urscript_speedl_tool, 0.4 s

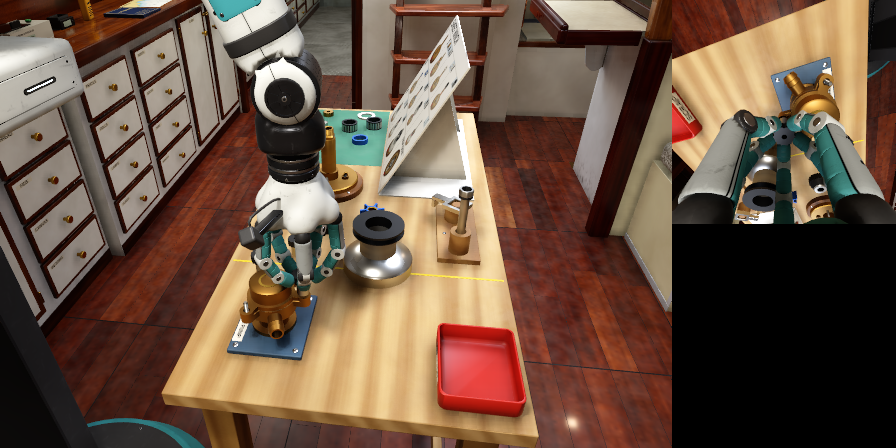R -55 425 520, 0 100 0, -19 0 98, 21, tips 0 -19 146, 18 -6 147, 11 15 146, -11 15 146, -17 -5 147. Base. Camera 529, -1 56 83, 100 2 0

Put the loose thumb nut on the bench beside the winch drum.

speedl(in_tool([-0.001, 0.000, 0.000, 0.00, 0.00, -1.98]), a=5)
rq_move(245)
set_thumb([0.000, 0.000, 0.000])
set_index([0.000, 0.000, 0.000])
set_middle([0.000, 0.000, 0.000])
set_ring([0.000, 0.000, 0.000])
set_little([0.000, 0.000, 0.000])
set_base([0.000, 0.000, 0.000])
